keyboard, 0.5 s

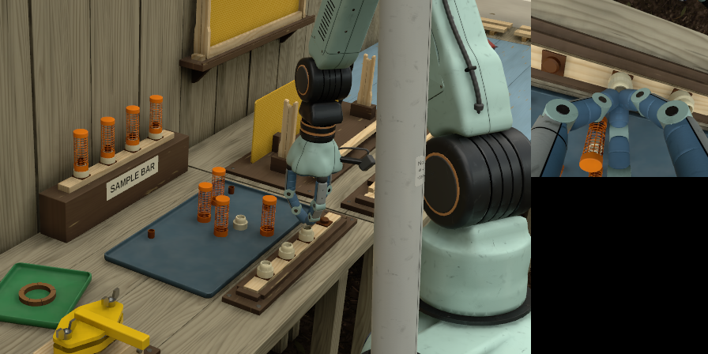R 126 706 1374, 0 100 0, -66 0 -75, 0, tips 0 -8 147, 6 3 147, -6 3 148. Base. Camera 776, 3 42 91, 100 -7 0

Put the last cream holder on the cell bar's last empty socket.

> a26 r30 w14 e7 z41 thumb 0 -30 4 index 31 18 6 middle -33 18 6
